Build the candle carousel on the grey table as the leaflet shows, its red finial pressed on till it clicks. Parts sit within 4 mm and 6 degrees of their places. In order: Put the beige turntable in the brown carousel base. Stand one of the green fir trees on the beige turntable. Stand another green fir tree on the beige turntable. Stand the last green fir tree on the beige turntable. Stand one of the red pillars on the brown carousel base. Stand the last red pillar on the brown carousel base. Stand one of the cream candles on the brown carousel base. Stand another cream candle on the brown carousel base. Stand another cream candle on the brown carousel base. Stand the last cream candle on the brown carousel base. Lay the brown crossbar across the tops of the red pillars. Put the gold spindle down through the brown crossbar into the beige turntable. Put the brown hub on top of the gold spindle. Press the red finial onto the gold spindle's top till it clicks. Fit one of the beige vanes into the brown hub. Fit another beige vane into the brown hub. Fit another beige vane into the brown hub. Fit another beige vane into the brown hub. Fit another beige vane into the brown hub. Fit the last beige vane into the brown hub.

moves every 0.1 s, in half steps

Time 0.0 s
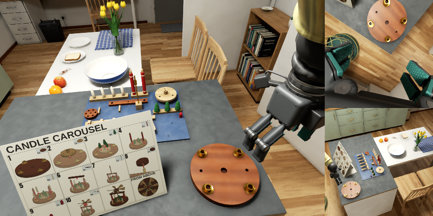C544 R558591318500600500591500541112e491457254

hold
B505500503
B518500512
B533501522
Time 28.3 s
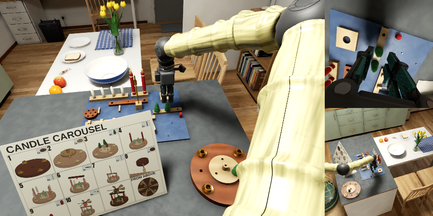C544 R501648428500600500511500401032e566540340

hold
hold
R502500499
hold
hold
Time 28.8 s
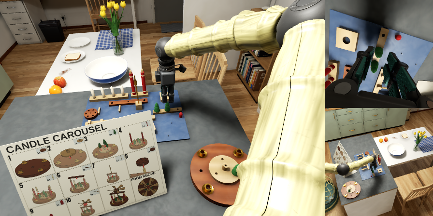C544 R501648428500600500511500401032e566540340

hold
R498514499
R498528499
R498536499
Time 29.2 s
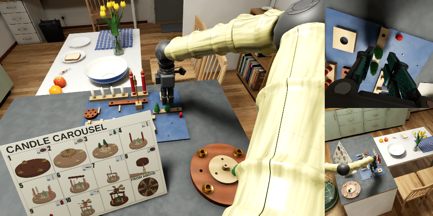C544 R501652427500600500511500401032e566541341

R500534500
R500528500
R500520500
R498510499
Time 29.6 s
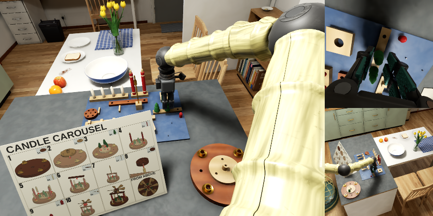C544 R501658428500600500511500401032e565545342

hold
hold
R500498500500500500477
hold
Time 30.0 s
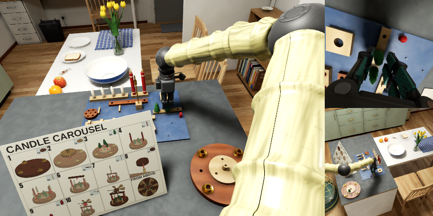C544 R501658428500600500511500401021e565545342

hold
hold
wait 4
R499478498
R501458496
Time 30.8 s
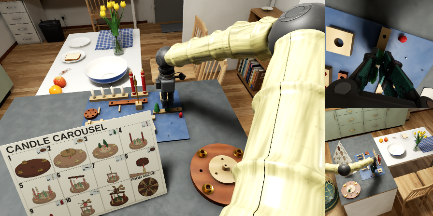C544 R501657428500600500511500401013e565544342

R510448480
R520454458500502500500
R530460434500504500500
R541468418
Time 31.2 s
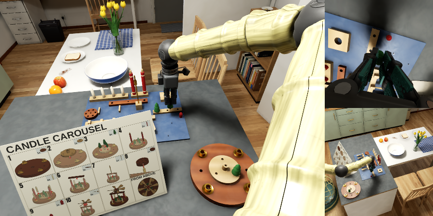C544 R505647419500600501509501400013e574536335

R545474408498502499500
R544480406498504499500
R544486406498504499500
R546490407498504499500
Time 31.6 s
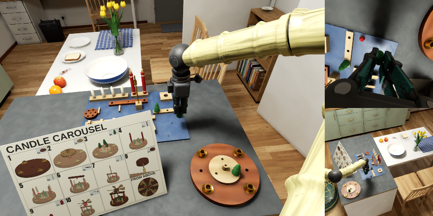C544 R515642399500600502507502400013e590531321

R546490405498504499500
R544492404
R545496402498504499500
R546498405
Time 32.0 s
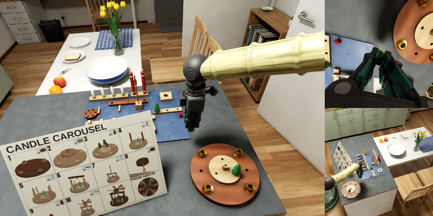C544 R525641378500600502504502400013e605531304

R546500405499504498500
R546504405
R546508407498504499500
R543510408e558560406
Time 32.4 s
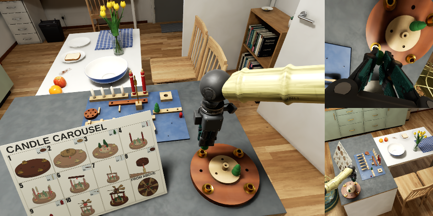C544 R535642358500600502501502400013e619538284

R539516415498502499500e553568409
R533522430499502498500e541564424
R523526454499502498500
R513526474
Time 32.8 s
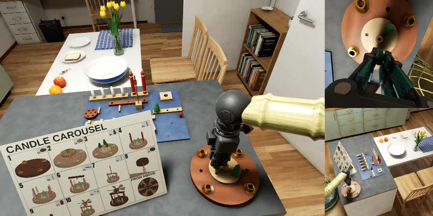C544 R542646343500600502500502400013e628552267

R505516489
hold
hold
hold
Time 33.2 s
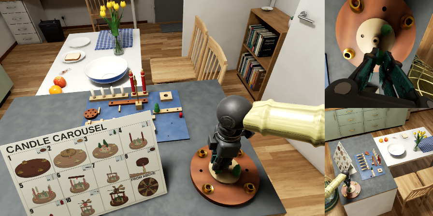C544 R543648341501600501500501400013e629553266

R498502499
R498506499
R498508499
R498508499
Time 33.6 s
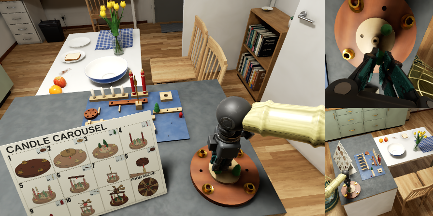C544 R543649341501600501500501400013e629553266

R498508499
R498508501
R499508502
R500508500
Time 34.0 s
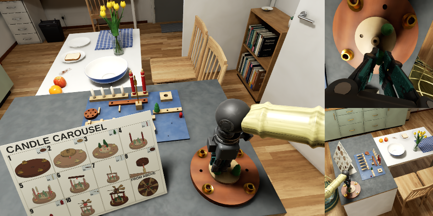C544 R543651341501600501500501400013e628553267

R500508500
R498508499
R498506499
hold
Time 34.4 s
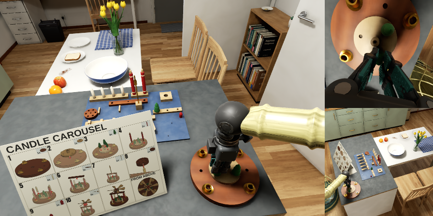C544 R543653341501600501500501400013e628552268

hold
R498500499
hold
R498500499500502500519
hold
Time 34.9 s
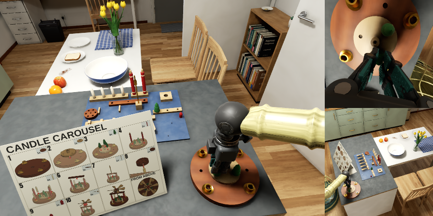C544 R543654341501600501499501400014e628552268

hold
hold
hold
R500498500
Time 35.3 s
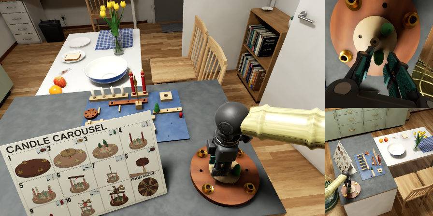C544 R543654341501600501499501400032e628552268

hold
hold
R498500499
hold
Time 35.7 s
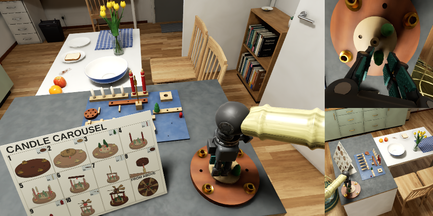C544 R543653341501600501499501400032e628553268

hold
hold
R496500501
hold
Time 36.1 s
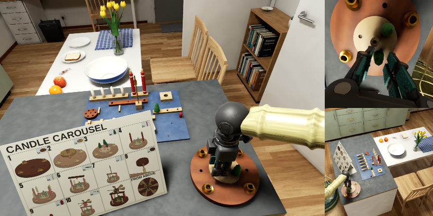C544 R543654341501600501499501400032e628552269

R498498499
hold
hold
hold
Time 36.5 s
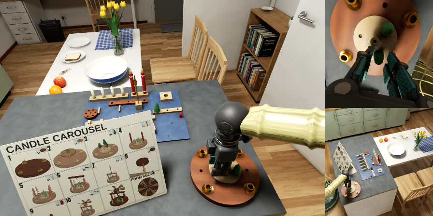C544 R543653341501600501499501400032e628552268

R498478499
R498458501
R490450514500498500500
R477452533
